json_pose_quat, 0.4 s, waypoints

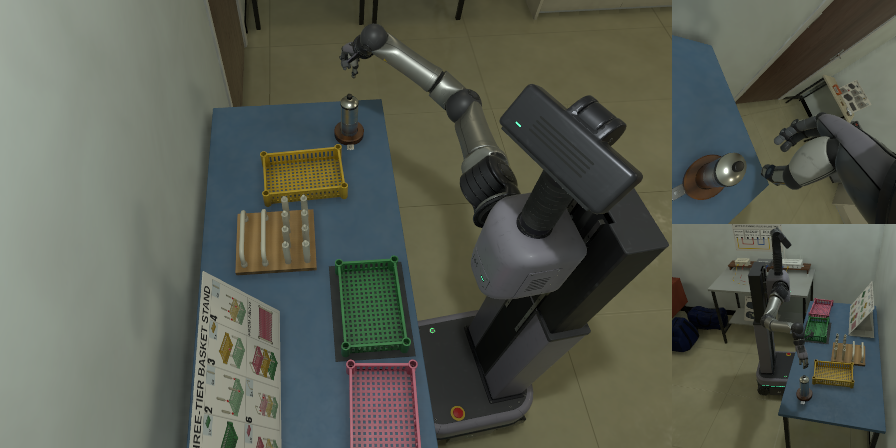R 266 -719 276, 0 0 -100, 29 -96 0, 28, tips 12 18 105, 20 59 105, 5 60 106, -8 34 55. Base. Camera 532 461 1336, -10 -53 -84, -98 19 -1
{"arm": {"position": [0.266, -0.719, 0.276], "rotation": [0.000, 0.989, 0.145, 0.000], "gripper": 0.028, "thumb": [0.012, 0.018, 0.105], "index": [0.020, 0.059, 0.105], "middle": [0.005, 0.060, 0.106], "ring": [-0.008, 0.034, 0.055]}, "base": [0.000, 0.000, 0.000]}

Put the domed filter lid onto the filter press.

{"done": true}
